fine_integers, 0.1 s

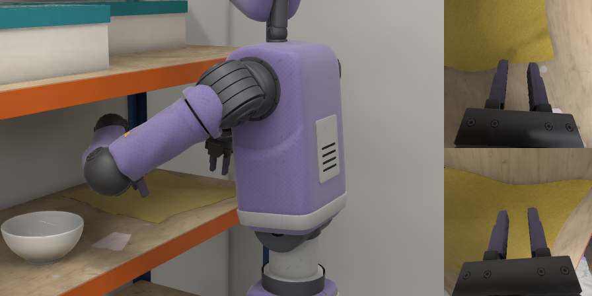R 358 -297 857, 23 -21 -95, -97 -12 -20, 22. L 375 -7 873, 8 -57 -82, -91 28 -29, 22. Camera -551 1138 1289, 52 -83 -22, -85 -53 0
35776,-29716,85667,22967,-20850,4868,2243,37521,-685,87325,15495,-22937,7906,2249

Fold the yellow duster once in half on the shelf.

39239,-30270,85447,21604,-22684,5344,2243,41501,-1435,87188,16284,-22350,8303,2249
